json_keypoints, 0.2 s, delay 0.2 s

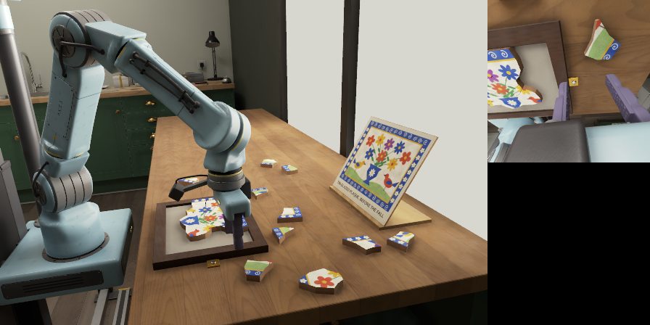R 438 -321 70, 1 0 -100, 11 -99 0, 51. Base. Camera 358 -933 397, 18 94 -30, 98 -20 -5
{"arm": {"points": [437.4, -321.6, 189.5, 434.4, -286.2, 69.6, 442.1, -356.6, 69.5]}, "base": [0.0, 0.0, 0.000]}

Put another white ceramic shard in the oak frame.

{"arm": {"points": [447.6, -360.2, 185.0, 424.0, -334.5, 64.8, 472.9, -385.8, 65.1]}}
